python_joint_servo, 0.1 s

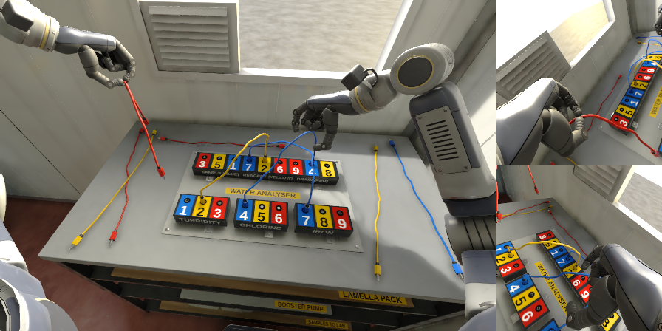R joints 32 71 -45 90 76 -92 18, 516 -87 1053, -19 29 -94, 84 54 0, 39, tips 15 10 114, 15 84 116, 6 44 74, -10 40 66, -22 39 59. L joints 52 86 -38 63 92 -95 -22, 565 330 1142, 5 -26 -96, -81 56 -19, 0, tips 18 -38 107, 19 -52 108, 7 -45 63, -10 -43 56, -22 -42 51. Torso joints 527. Base. Camera 114 8 1387, 68 6 -73, 9 -100 0
right.servo_j([0.565, 1.238, -0.780, 1.572, 1.321, -1.611, 0.318])
right.gripper.move(0.039)
right.move_thumb(0.015, 0.010, 0.114)
right.move_index(0.015, 0.084, 0.116)
right.move_middle(0.006, 0.044, 0.074)
right.move_ring(-0.010, 0.040, 0.066)
right.move_little(-0.022, 0.039, 0.059)
left.servo_j([0.914, 1.499, -0.656, 1.092, 1.600, -1.658, -0.384])
left.gripper.move(0.000)
left.move_thumb(0.018, -0.038, 0.107)
left.move_index(0.019, -0.052, 0.108)
left.move_middle(0.007, -0.045, 0.063)
left.move_ring(-0.010, -0.043, 0.056)
left.move_little(-0.022, -0.042, 0.051)
torso.move(0.527)
base.move(0.000, 0.000, 0.000)

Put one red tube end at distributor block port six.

right.servo_j([0.446, 1.263, -0.818, 1.567, 1.261, -1.560, 0.430])
right.move_thumb(0.014, 0.010, 0.115)
right.move_middle(0.006, 0.043, 0.074)
right.move_little(-0.021, 0.040, 0.059)
left.servo_j([0.937, 1.558, -0.618, 1.117, 1.609, -1.654, -0.220])
left.move_thumb(0.018, -0.046, 0.103)
left.move_index(0.021, -0.046, 0.104)
left.move_ring(-0.010, -0.043, 0.055)
left.move_little(-0.021, -0.041, 0.051)
